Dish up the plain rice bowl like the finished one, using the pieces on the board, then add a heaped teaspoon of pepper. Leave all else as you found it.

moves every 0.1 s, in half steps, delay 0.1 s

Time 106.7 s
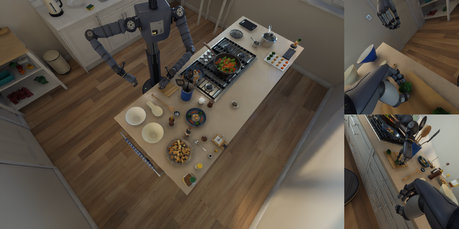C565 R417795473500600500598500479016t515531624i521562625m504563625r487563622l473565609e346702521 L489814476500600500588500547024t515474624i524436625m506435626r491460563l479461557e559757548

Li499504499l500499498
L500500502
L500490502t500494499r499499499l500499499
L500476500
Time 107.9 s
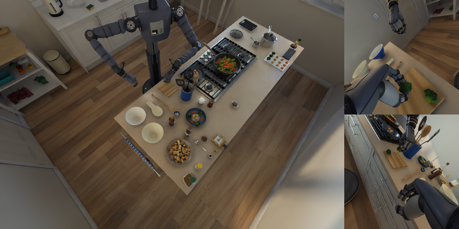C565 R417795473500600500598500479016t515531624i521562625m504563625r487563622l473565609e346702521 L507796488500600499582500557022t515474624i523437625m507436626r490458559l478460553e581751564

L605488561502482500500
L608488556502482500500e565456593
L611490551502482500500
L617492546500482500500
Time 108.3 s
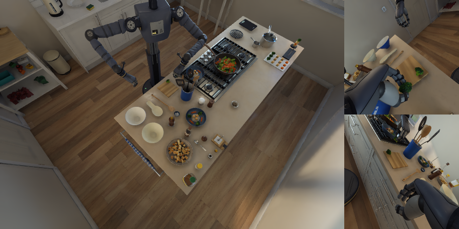C565 R417795473500600500598500479016t515531624i521562625m504563625r487563622l473565609e346702521 L534793503500600500572500569022t515474624i523437625m507436626r490458559l478460553e595742585

L619494538500482500500
L620496532502482499500
L622498524502482499500
L623500518500482500500
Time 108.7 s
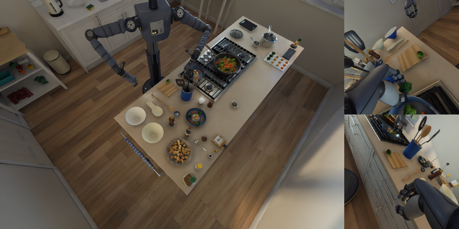C565 R417795473500600500598500479016t515531624i521562625m504563625r487563622l473565609e346702521 L557792510500600500563500577022t515474624i523437625m507437626r490458559l478460553e601731602

L620502516500484500500
L614502514500484500500
L600502513500484500500
L580504510500488498500
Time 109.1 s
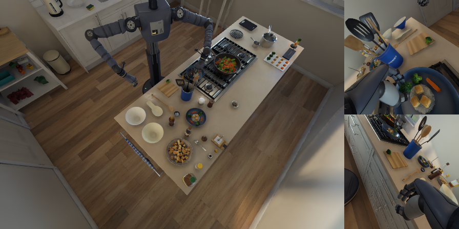C565 R417795473500600500598500479016t515531624i521562625m504563625r487563622l473565609e346702521 L585792513500600500552500586022t515474624i523437625m507437626r490458559l478460553e603725609

L548516505500494498500
L522524503
L506518501
hold
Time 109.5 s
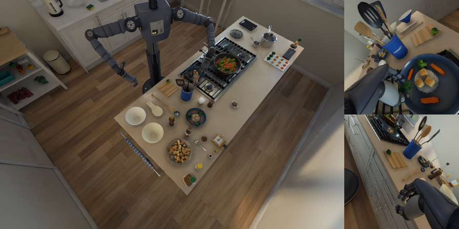C565 R417795473500600500598500479016t515531624i521562625m504563625r487563622l473565609e346702521 L592795514500600500549500587022t515474624i523437625m507437626r490458559l478460553e602725610

hold
hold
hold
L500516500500498500500
L500534500
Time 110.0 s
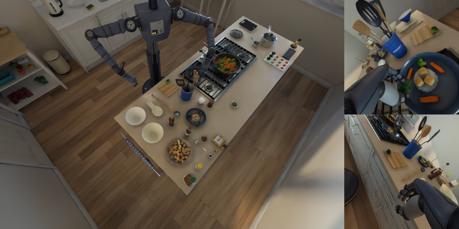C565 R417795473500600500598500479016t515531624i521562625m504563625r487563622l473565609e346702521 L592796514501600500549500587022t515474624i523437625m507437626r490458559l478460553e602726609

L500538500
L500532500
L498522500500500502500
L500514502
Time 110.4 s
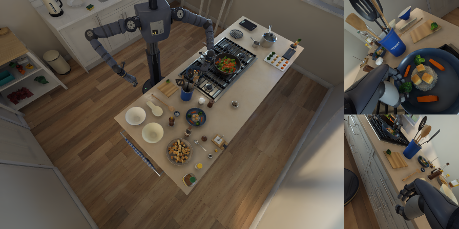C565 R417795473500600500598500479016t515531624i521562625m504563625r487563622l473565609e346702521 L592804514500600500549500587022t515474624i523437625m507437626r490458559l478460553e601730608

Lt499494499i500502500
hold
hold
hold
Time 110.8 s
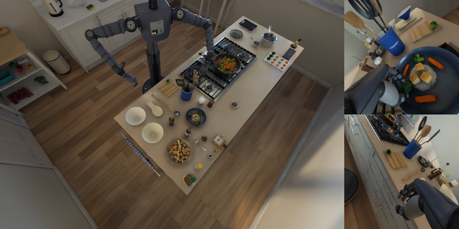C565 R417795473500600500598500479016t515531624i521562625m504563625r487563622l473565609e346702521 L592805514500600500549500587021t514473624i524437626m507436626r490458559l478460553e601730608

Lt500496499m500502499
L500498500t500499500i500501500m500501500
L500494500t500501500i500499500m500499500
L500490500t500502500i500498500m500498500
